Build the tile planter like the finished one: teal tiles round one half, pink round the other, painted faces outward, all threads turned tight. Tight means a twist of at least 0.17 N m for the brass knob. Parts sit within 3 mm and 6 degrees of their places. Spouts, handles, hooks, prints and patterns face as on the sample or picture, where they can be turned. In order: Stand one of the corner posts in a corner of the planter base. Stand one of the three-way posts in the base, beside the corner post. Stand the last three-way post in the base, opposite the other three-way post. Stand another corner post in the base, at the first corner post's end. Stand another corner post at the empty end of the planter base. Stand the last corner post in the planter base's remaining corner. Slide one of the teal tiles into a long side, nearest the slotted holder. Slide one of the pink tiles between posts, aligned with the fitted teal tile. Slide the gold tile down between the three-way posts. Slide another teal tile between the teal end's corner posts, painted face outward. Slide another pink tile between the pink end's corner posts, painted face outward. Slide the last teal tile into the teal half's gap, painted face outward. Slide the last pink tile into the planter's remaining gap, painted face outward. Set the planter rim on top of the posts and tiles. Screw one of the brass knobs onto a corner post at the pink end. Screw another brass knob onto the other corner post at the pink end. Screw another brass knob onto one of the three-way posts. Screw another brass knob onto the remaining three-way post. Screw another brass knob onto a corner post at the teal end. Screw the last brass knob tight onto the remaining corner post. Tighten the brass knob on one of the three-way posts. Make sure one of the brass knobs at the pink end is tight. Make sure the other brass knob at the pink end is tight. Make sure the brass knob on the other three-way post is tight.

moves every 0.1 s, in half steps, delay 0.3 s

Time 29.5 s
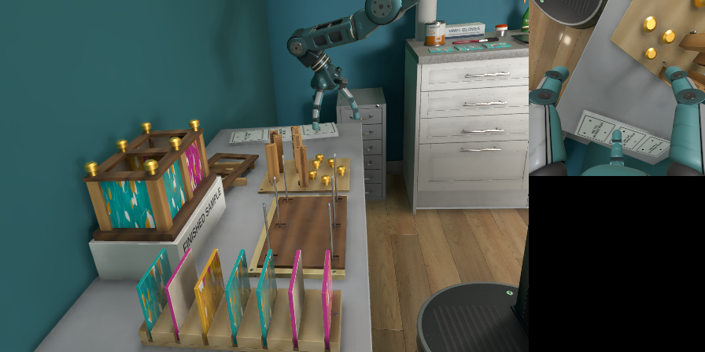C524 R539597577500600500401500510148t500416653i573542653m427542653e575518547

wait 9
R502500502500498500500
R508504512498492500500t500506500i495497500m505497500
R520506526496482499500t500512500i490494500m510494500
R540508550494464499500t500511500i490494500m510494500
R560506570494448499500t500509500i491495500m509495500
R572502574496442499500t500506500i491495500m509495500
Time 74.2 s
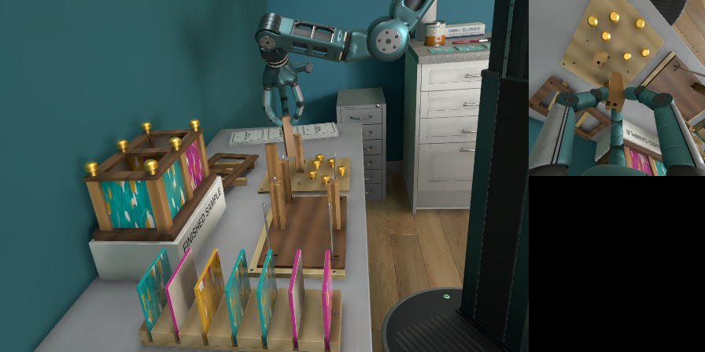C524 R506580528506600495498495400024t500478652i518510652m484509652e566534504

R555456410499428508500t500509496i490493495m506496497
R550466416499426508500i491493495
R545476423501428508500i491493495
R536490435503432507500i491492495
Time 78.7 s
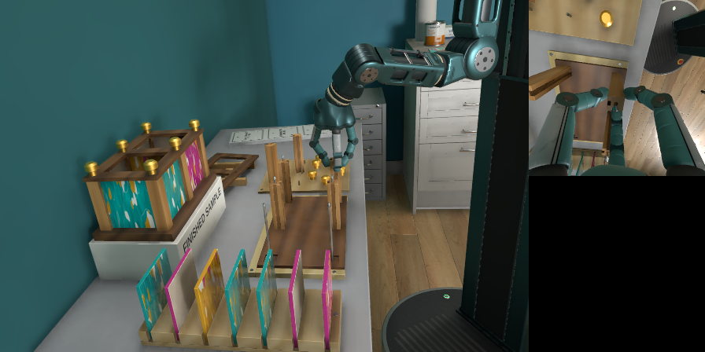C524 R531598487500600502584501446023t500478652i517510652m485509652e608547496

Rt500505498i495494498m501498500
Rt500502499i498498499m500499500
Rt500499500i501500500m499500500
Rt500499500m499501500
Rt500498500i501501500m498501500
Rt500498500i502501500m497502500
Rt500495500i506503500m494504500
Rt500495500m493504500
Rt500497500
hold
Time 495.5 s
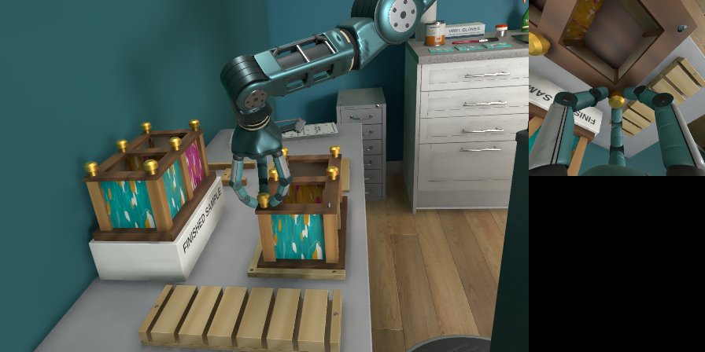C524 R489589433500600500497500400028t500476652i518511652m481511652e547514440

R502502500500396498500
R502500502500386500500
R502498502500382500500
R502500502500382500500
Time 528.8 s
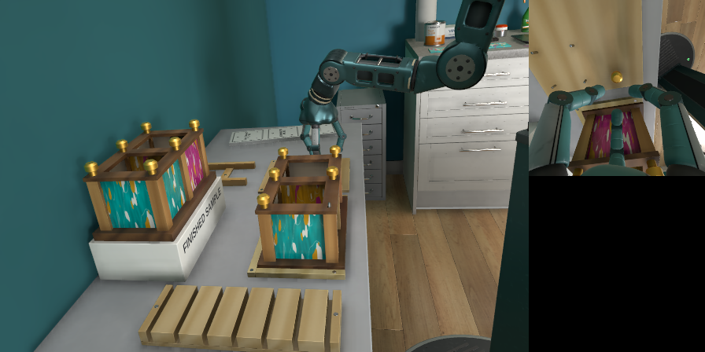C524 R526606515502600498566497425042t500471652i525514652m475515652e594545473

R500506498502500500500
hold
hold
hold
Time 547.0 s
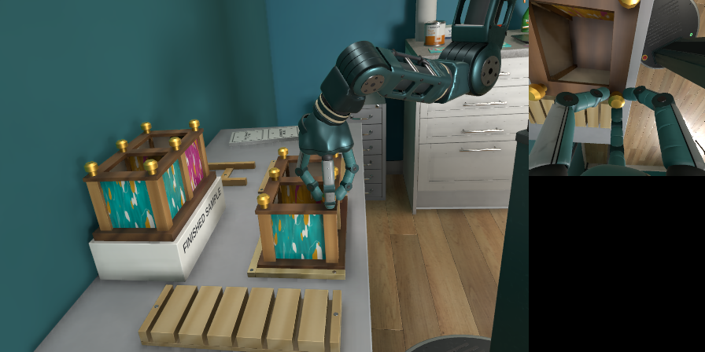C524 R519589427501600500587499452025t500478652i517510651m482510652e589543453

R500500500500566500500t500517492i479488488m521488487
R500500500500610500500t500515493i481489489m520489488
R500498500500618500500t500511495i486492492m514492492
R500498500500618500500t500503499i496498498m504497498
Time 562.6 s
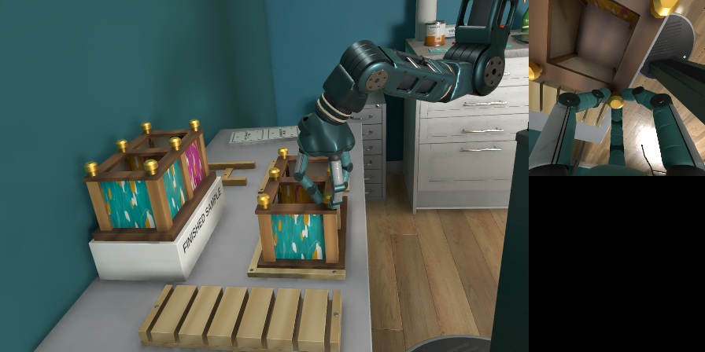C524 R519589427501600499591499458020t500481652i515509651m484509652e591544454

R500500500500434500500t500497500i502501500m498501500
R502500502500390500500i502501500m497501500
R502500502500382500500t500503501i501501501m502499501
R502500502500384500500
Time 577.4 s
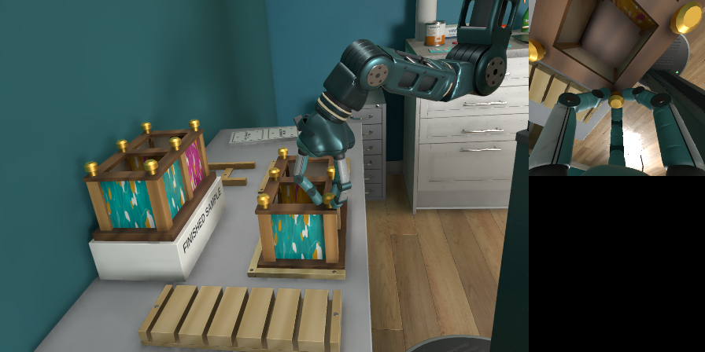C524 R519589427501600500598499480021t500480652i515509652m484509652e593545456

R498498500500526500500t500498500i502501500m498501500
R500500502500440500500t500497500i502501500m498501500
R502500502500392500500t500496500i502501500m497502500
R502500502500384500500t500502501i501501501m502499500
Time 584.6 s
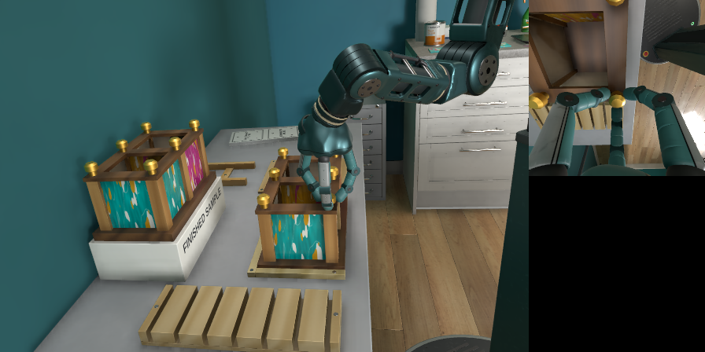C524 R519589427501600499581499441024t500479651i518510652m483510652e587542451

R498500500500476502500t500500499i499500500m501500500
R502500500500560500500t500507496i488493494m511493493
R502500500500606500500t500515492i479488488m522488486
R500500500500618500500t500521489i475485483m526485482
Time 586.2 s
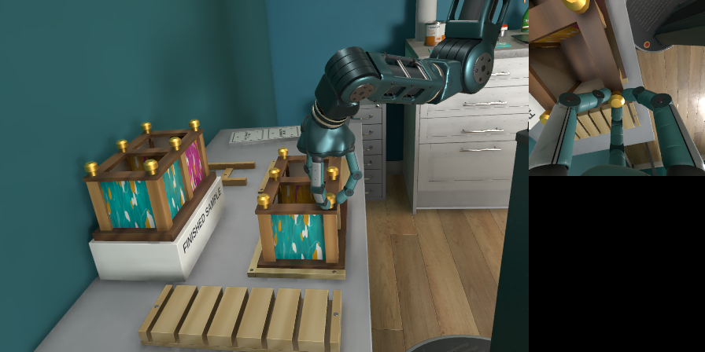C524 R519589427500600500552500415020t500481652i516509651m485509652e583540448

R502500502500384500500t500501501i502501501m499501501
R500500500500382500500i503502501m498501501
R498498500500398502500i503502502
R498500500498476502500t500503499i497498499m504498498
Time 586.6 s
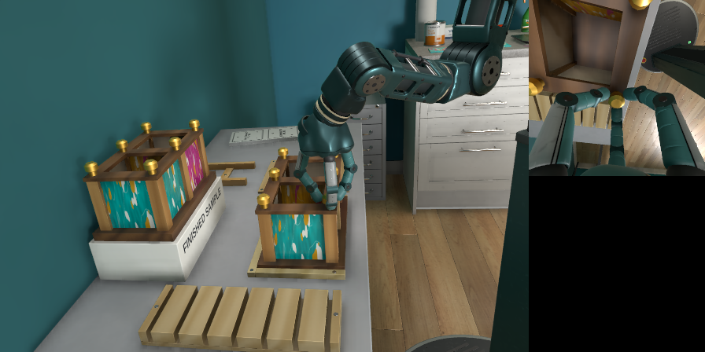C524 R519589427501600500591499459025t500478651i518510651m482510651e589543452

R500500500498560502500t500511494i485491493m516491492
R500500498500606500500t500519490i475485485m525485485
R500500500502618500500t500521488i476486484m526485483
R498498500500618500500t500519490i480488487m523487485
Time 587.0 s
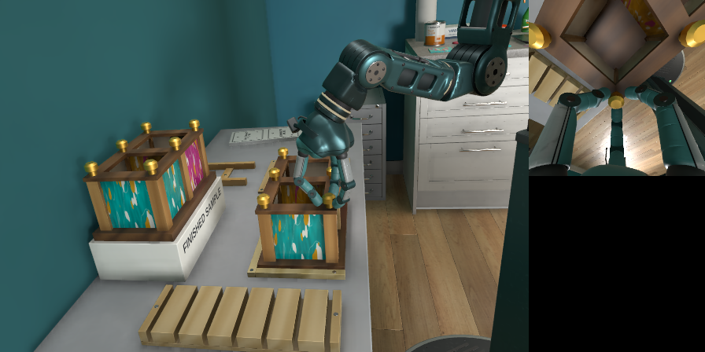C524 R519589427501600500600499499024t500480652i518511652m482510652e594545457

R498498502502612502500t500521488i478487485m523486484
R500498502502572500500
R500498500500530500500t500520489i477486484
Rm524486484
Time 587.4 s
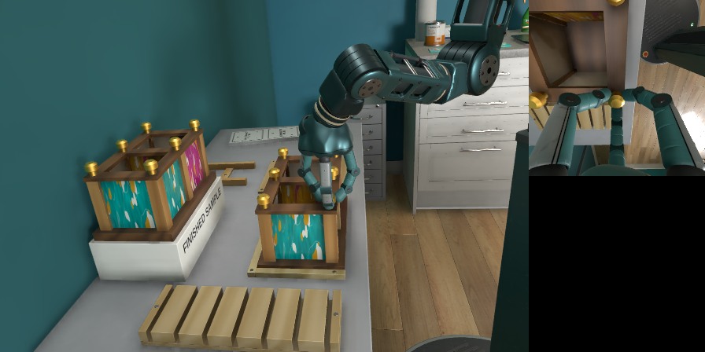C524 R519589427500600499568499427019t500482651i515509650m485509651e587542451

hold
R500498502
hold
Rt500510495i488492493m513492493
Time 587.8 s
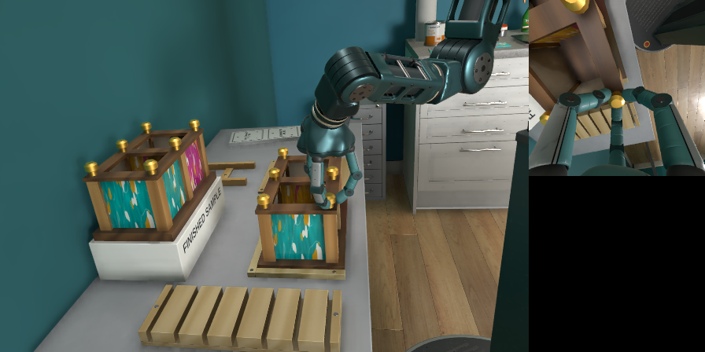C524 R519589427500600500551500414018t500482651i515509650m485509651e583540448

R500498502500498500500t500499500i499500500m501500500
R500498502500496500500i501500500m499500500
R500500502500494500500t500499500i501501500m499501500
R500494502500496500500t500498500i501501500m499501500
R500482500t500497500i502501500m499501500
R501466504500492500500i502501499m498501499
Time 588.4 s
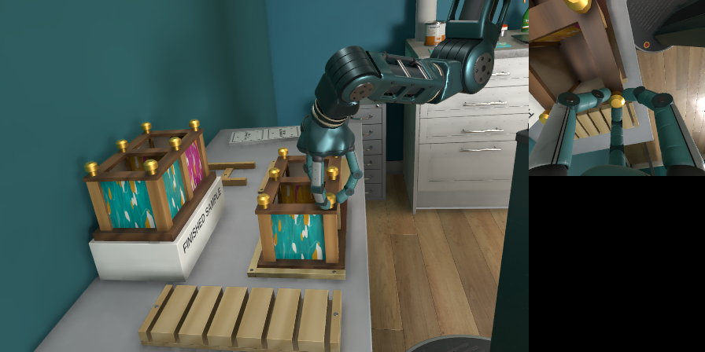C524 R519589427500600500553500415022t500480651i516509651m483510652e583541448

R503452515498480500500
R508456534498462498500t500498500i502501500m497502500
R510472555500444498500t500498501i503502502m497502501
R515490574500434498500t500498501
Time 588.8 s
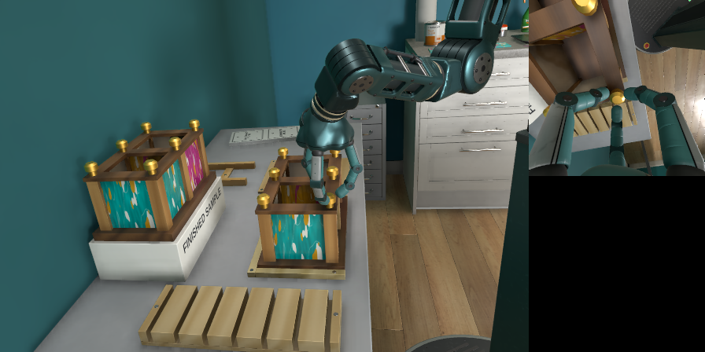C524 R519585427500600500556500417027t500477651i518511651m482511651e583541448

R517500584500430498500t500498501m498501501
R517508586500432500500i502501501
R517516584502438502500
R514518568502452502500
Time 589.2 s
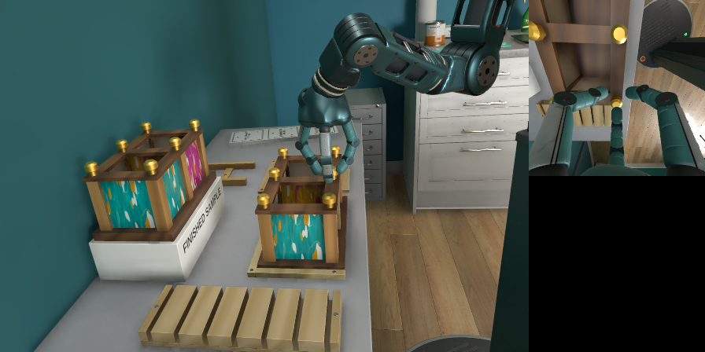C524 R521579438502600499581498442033t500475652i521512652m479512652e590544455

R510514545500470502500
R504508523500484502500
hold
hold
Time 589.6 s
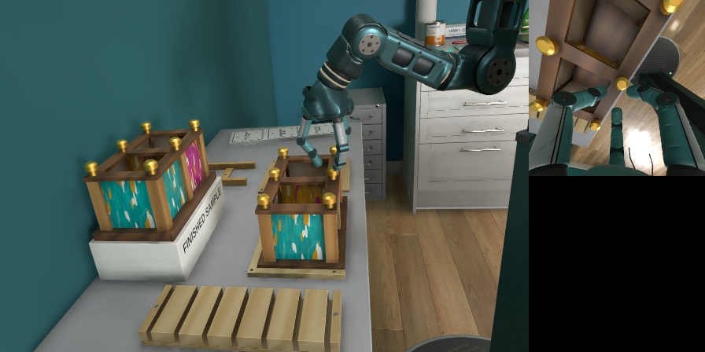C524 R524582454501600500598499481035t500474653i523513653m478513652e601546464

R500502500
hold
R502500500
hold
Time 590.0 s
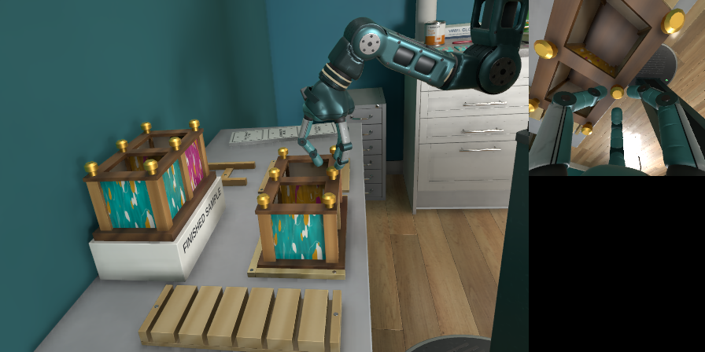C524 R524583457500600500599500489035t500474653i523513653m478513652e603547464

hold
hold
hold
hold
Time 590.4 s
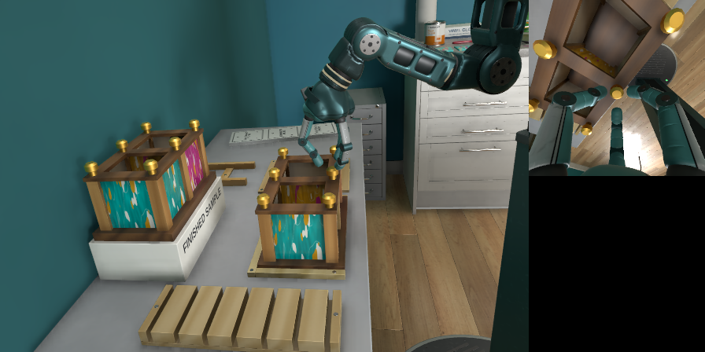C524 R525583457500600500599500488035t500474653i523513653m478513652e604547464

R500500502
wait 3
R500506500
R500512500
R500522502
R500526502t500503500i497498500m502499500
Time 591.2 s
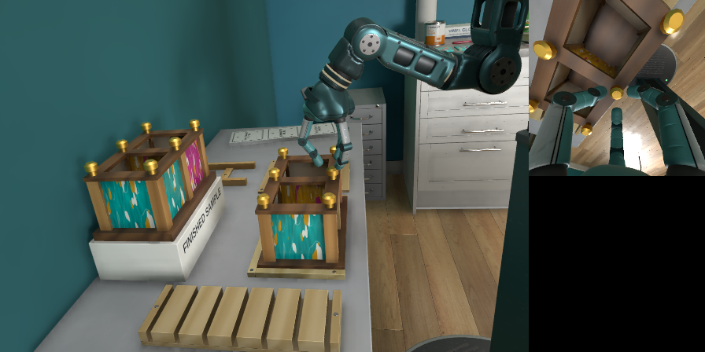C524 R525583457500600500599500488035t500474653i523513653m478513652e604547464

R500524500t500505500i495497500m504498500
R500516500t500505500
R500508500500500502500t500505500i495497500m504498500
Rt500505500i495497500m504498500
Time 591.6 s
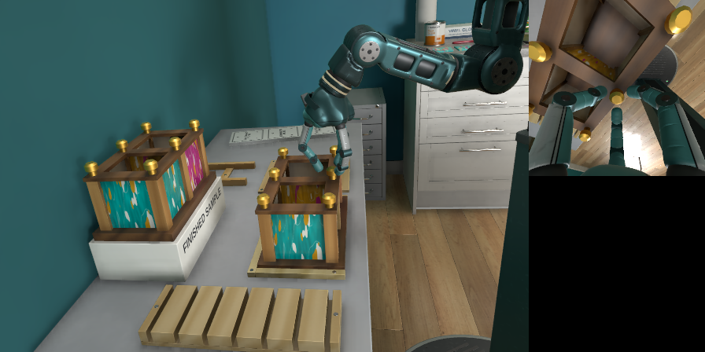C524 R524587458501600500599499488035t500475653i522513653m478513652e605547465

Rt500505500i495497500m504498500
Rt500501499i498499499m501500499
Rt500509495i488493493m511493494
Rt500518490i478487485m522487486
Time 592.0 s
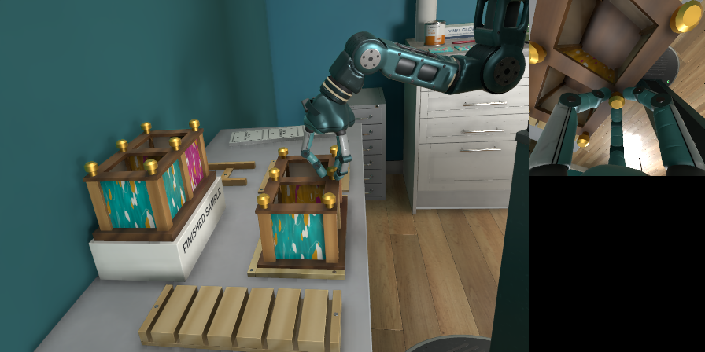C524 R524589458500600500599500488023t500481653i517510653m482510652e606547465

R500500500500508500500t500524487i472484480m528484481
R500498500500546500500
R500498500500588498500t500522488
R500498498500610500500
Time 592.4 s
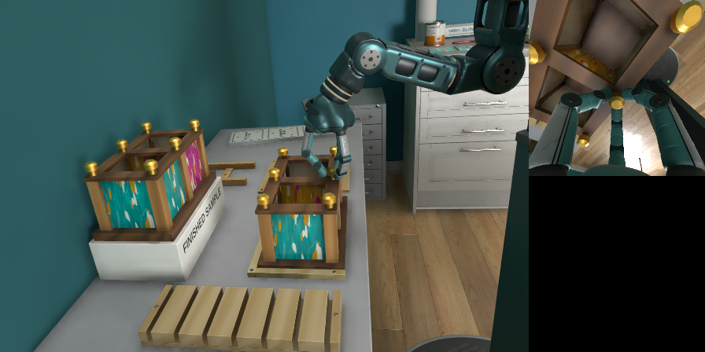C524 R524589458500600500599500488019t500483652i515508652m483510652e606547465

R500498498500616500500
R498498500500618500500
R498498500500610500500
R498498500502572500500
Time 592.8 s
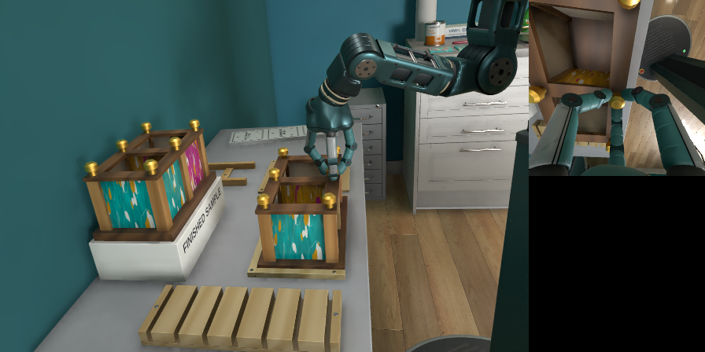C524 R525589458500600500575500434018t500483652i514508652m484509651e601546463

R496498499500532500500
R496498499
hold
R496498499500502500500t500516492i479488487m522487487
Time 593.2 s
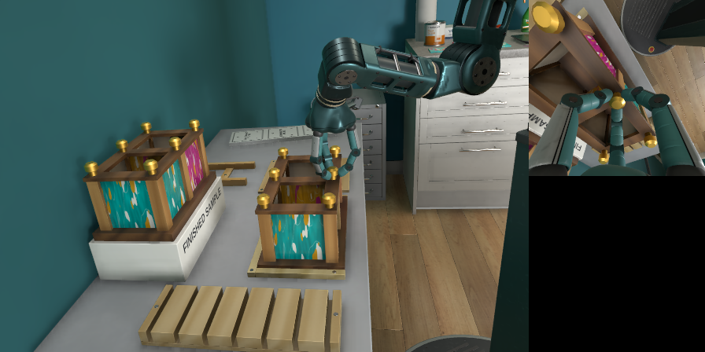C524 R525589458500600500524500403018t500484652i514508652m483510652e591545460

R496498499500500500500t500506498i492496497m508495497
R496498499500496500500t500499500i501500500m499500500
R496498499500494500500t500499500
R498498500498494500500t500498499i501500499m499501499
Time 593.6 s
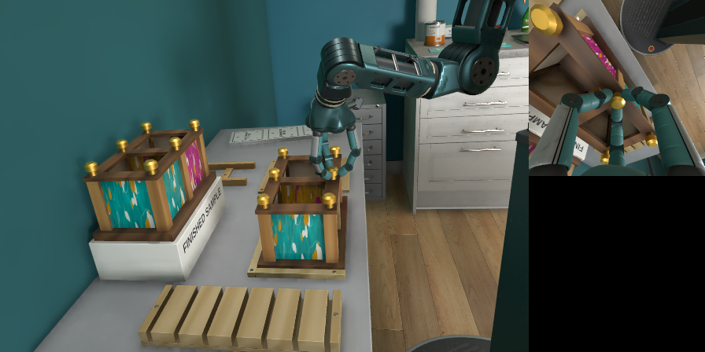C524 R525589458500600500523500403019t500484652i514508652m483510652e591544459

R498488500t500498499i501500499m498501499
R500476500500496500500t500494500i505503499m495503500
R503460509500488500500t500494501i506503500
R504454521498476500500t500495501m498501501
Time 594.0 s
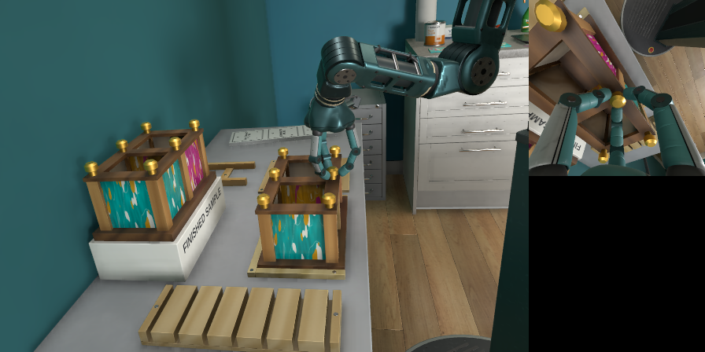C524 R524589458500600500527500404024t500481652i518510653m481511652e591544459

R508466546498458500500i502501500
R513484565498442500500
R516498582500434500500t500499500m499500500
R517506586500434500500
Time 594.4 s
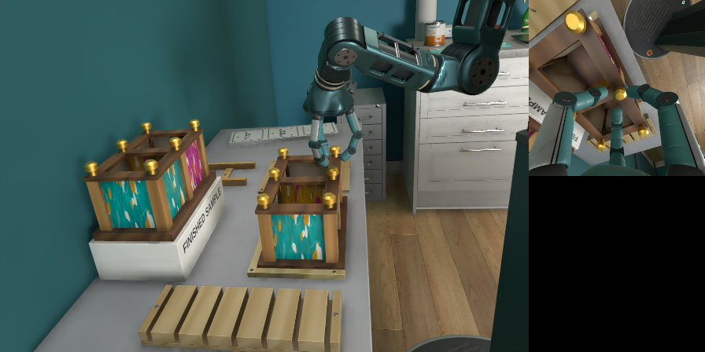C524 R525581460500600499538499408035t500475652i523513652m477513652e591545460

R519512587502438500500
R518514579502446500500
R514514557504462503500
R508510532502480502500
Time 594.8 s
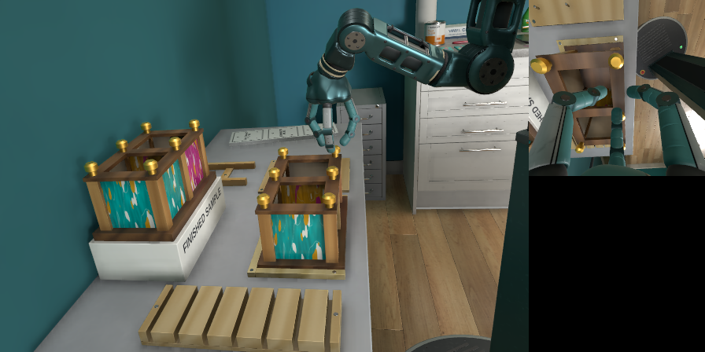C524 R528580477501600498575498434036t500474652i523513652m477513652e601546465

R504504513502492502500
hold
hold
hold
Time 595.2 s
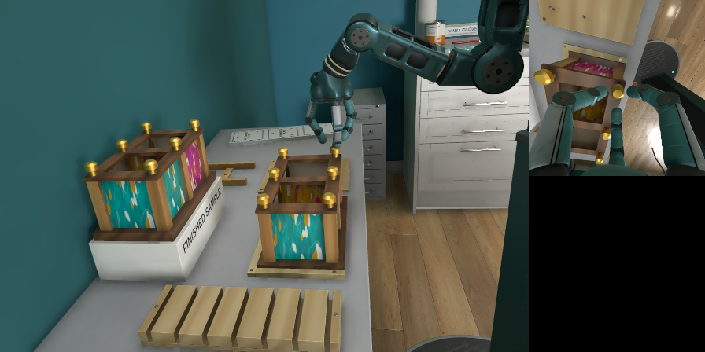C524 R530583488500600500588500453036t500474652i523513652m477513652e607547466

hold
R500506500
R500512500
R500522498498500498500
R500528498t500503500i499499500m502499500
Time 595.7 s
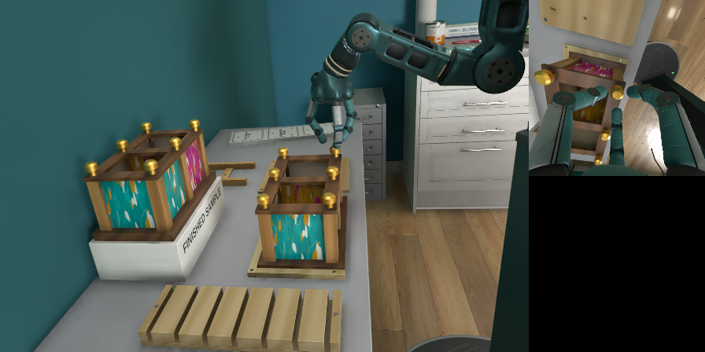C524 R530583488500600500589500454036t500474652i523513652m477513652e607547466

R498524500t500505500i497498500m504498500
R500518500t500505500
Rt500505500i497498500m504498500
Rt500505500i497498500m504498500
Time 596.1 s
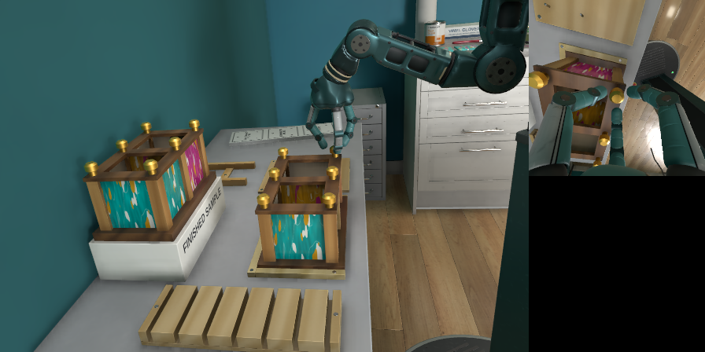C524 R530587487501600499589499454035t500474652i522513652m477513652e608547466

Rt500505500i497498500m504498500
Rt500501500i497498501m504497500
Rt500499500i496498501m505497500
Rt500509496i490494495m510494495
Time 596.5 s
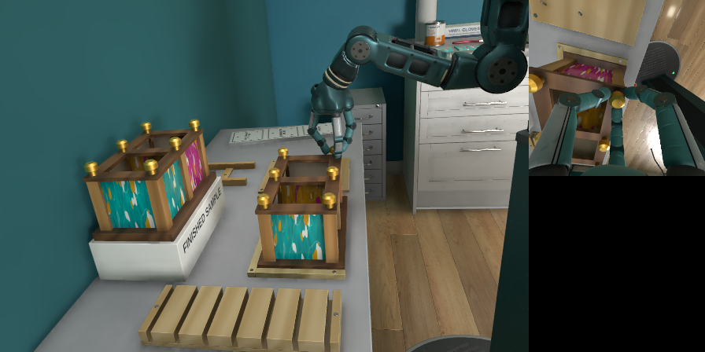C524 R530589487501600500589499454025t500481653i519511652m482511652e608547466

R500500500500508500500t500519491i480488487m520488487
R500502500500546500500t500525486i473484479m528484479
R500500500500586500500i474484481
R502500500502610500500
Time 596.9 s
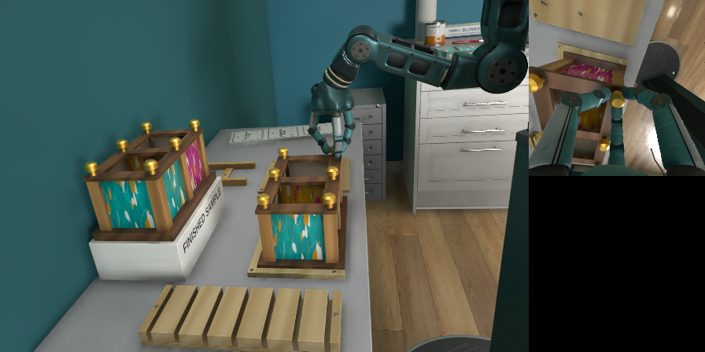C524 R530589487501600500588499453020t500482653i516509653m484509653e608547466

R502498500502616500500m526485481
R502498498500618500500
R500498500500612500500
R500498498500574500500
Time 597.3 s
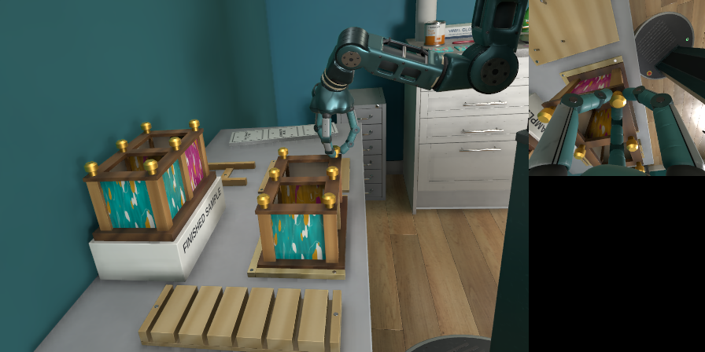C524 R530589488500600500547500412018t500483652i516509652m485509652e604547466

hold
R500498498500508498500
hold
hold
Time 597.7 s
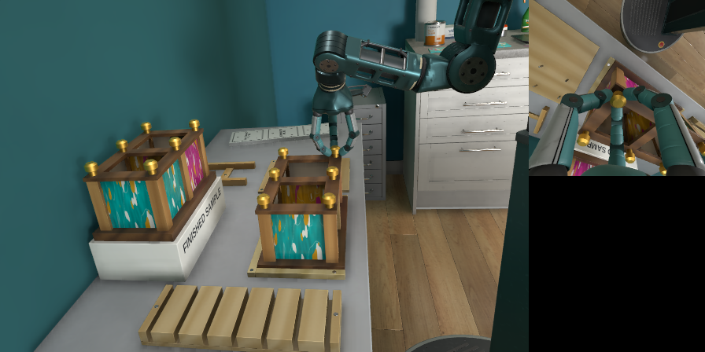C524 R530589488499600500488500401018t500484652i517510652m485508651e593545466

R500498498498500500500t500517491i479487487m520488487
R500498498498496502500t500506498i492495497m507496497
R501498496500496502500t500499500i501500500m499500500
R503498496500496500500t500499500
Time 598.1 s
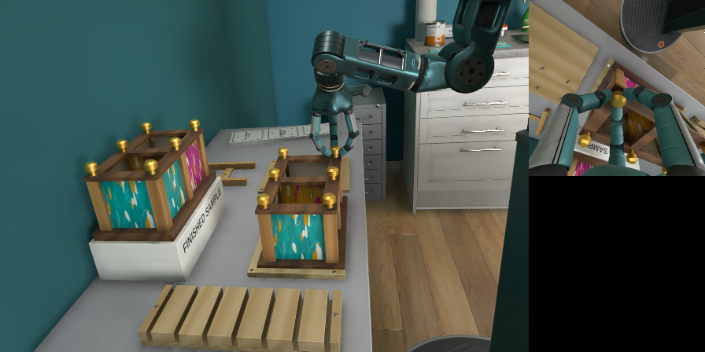C524 R530589488500600500487500401018t500484652i517510652m485508651e592545466

R502488498t500499499i501501499m499501499
R500474500500496500500t500499499i502501499m498501499
R491458503500486500500t500495499i505503500m495503500
R483452503498470500500t500493500
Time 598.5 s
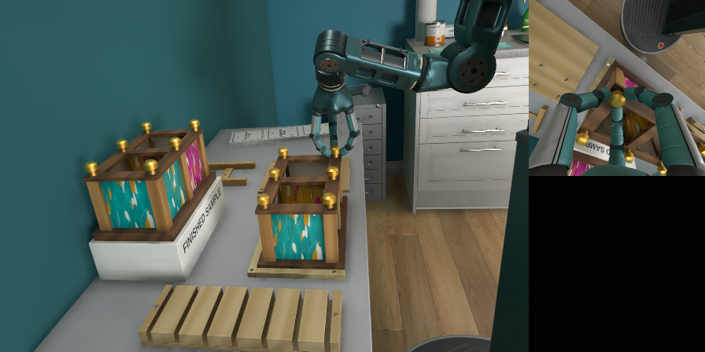C524 R530589487500600500491500400023t500481653i518510652m484510652e593545466

R466464506498452500500
R452480510500436500500m498501501
R443492512500428500500
R439496513500428500500m499501500
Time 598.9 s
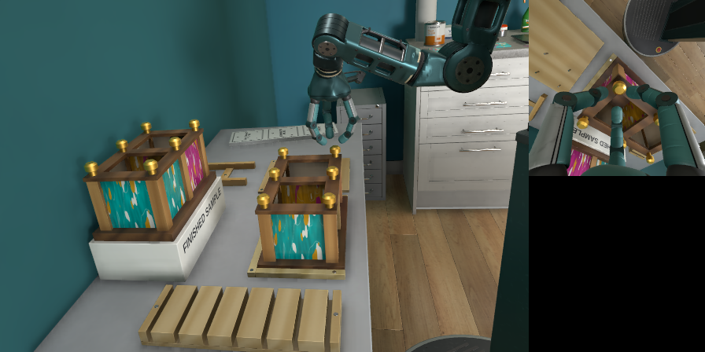C524 R528581488500600499506499400033t500475652i522513652m479512652e591545466

R437500513500428502500
R435504513502430502500
R435512513502432502500
R437518513502436502500
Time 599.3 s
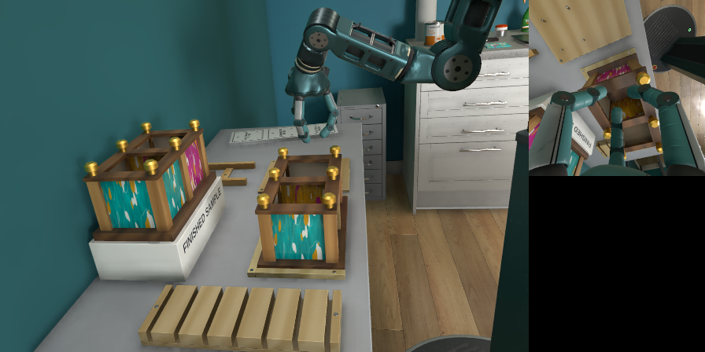C524 R516579490501600499553499415036t500473652i523513652m478513652e587544468

R451518511500454502500
R470514507498472502500
R487508502
R498504500500496502500
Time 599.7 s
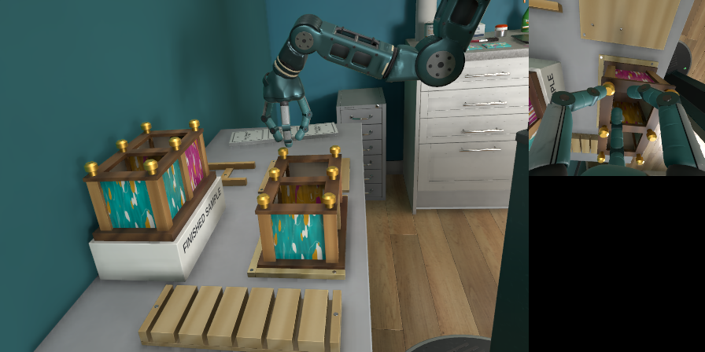C524 R503581493501600501586500449036t500473652i523513652m477513652e581542471

hold
hold
hold
R500506500
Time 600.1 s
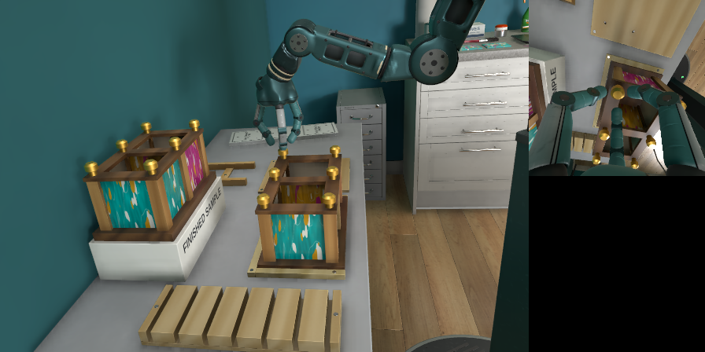C524 R500583493500600500590500456036t500473652i523513652m477513652e578541472

R500512500
R502520500
R502526498t500502500i499499500m502499500
R502524498t500504500i497498500m504498500
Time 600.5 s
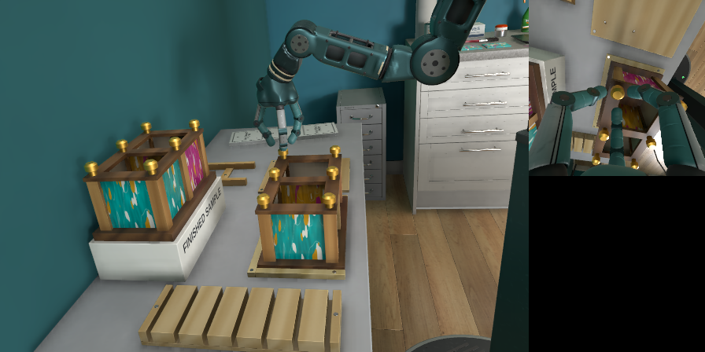C524 R500584493500600500590500456036t500473652i523513652m477513652e579541472

R500518500
Rt500504500i497498500m504498500
R500502500t500504500i497498500m504498500
Rt500504500i497498500m504498500
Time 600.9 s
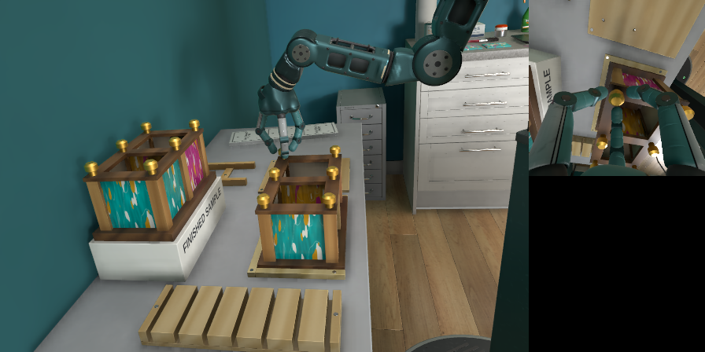C524 R500588493500600500590500456032t500476652i521512652m479512652e580541472

Rt500504500i497498500m504498500
Rt500499500i497498500m504498500
Rt500501500i499500500m501499500
R502500500500508500500t500509496i489494495m511493494
R500502500500546500500t500519491i479488487m521488486
